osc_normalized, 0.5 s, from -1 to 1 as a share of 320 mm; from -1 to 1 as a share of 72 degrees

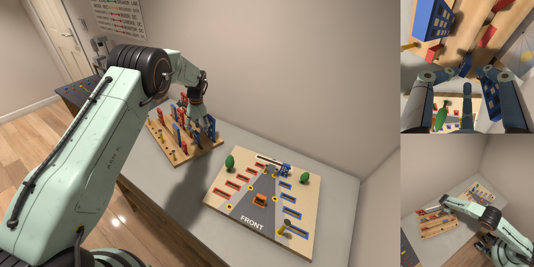R 599 208 117, -1 0 -100, 94 -33 0, 35, tips 0 -25 146, 22 13 146, -22 13 146. Base. Camera 99 -220 683, 57 47 -67, 62 -79 -3

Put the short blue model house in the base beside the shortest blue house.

[-0.001, -0.003, -0.085, 0.000, 0.000, 0.000, 0.46, 0.000, 0.000, 0.000, 0.000, 0.000, 0.000, 0.000, 0.000, 0.000, 0.000, 0.000, 0.000]
